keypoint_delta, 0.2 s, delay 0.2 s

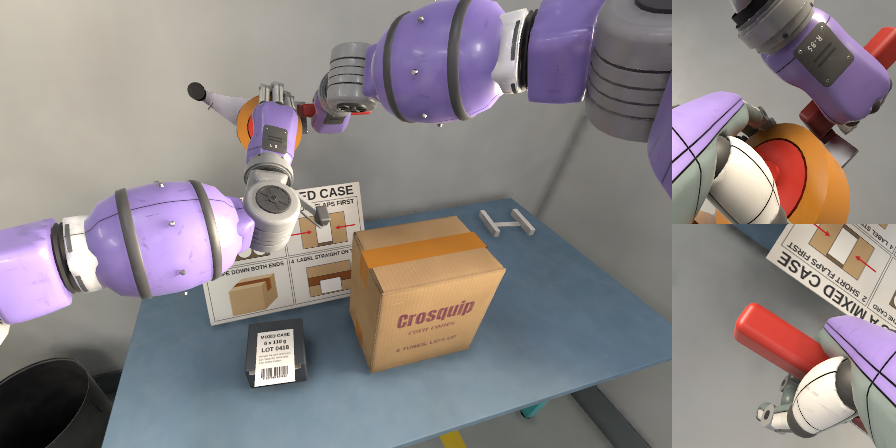R -18 177 637, -24 -15 96, -10 99 13, 0, tips 26 38 124, 21 39 94, 5 36 70, -9 38 69. L -108 207 531, -32 32 89, -23 89 -40, 96, tips 16 12 122, 21 -106 123, 4 -105 125, -13 -102 122. Base. Head -15 38. Camera 681, 0 62 79, 100 0 0

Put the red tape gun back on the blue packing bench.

R501499498508410490488595510t490450499i500566530m499561556r495560555 L500499500502494503499501498t496484503i499521505m500520501r500505501 B500500500 E500500
